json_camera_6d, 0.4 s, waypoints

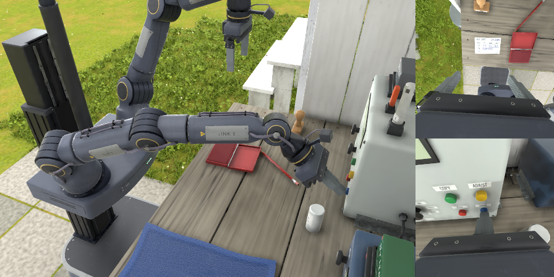R 327 126 842, 73 67 12, -40 57 -72, 0. L 92 -243 1040, 3 79 61, -41 57 -71, 110. Camera 1580, -3 -79 -61
{"right": {"position": [0.327, 0.126, 0.842], "rotation": [0.549, -0.478, -0.686, -0.402, 0.569, -0.718], "gripper": 0.000}, "left": {"position": [0.092, -0.243, 1.040], "rotation": [0.912, 0.228, -0.341, -0.409, 0.568, -0.714], "gripper": 0.110}}

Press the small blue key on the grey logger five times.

{"right": {"position": [0.326, 0.125, 0.844], "rotation": [0.541, -0.487, -0.686, -0.399, 0.569, -0.719], "gripper": 0.000}, "left": {"position": [0.093, -0.243, 1.040], "rotation": [0.912, 0.228, -0.341, -0.409, 0.568, -0.714], "gripper": 0.110}}
